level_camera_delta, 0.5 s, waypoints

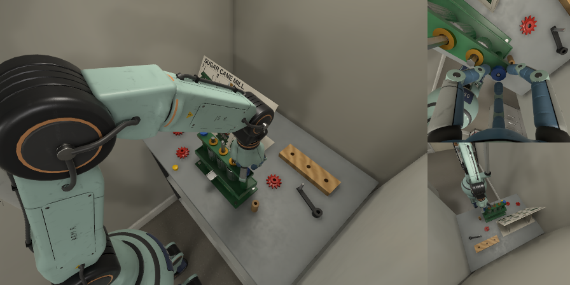R 54 605 323, 0 100 1, 70 0 -71, 35, tips 0 -26 146, 22 12 146, -22 13 147. Base. Camera 1659, -6 82 58, 100 7 0

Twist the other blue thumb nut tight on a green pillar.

R500500499499372498499t500500500i500500500m500500500 B500500500
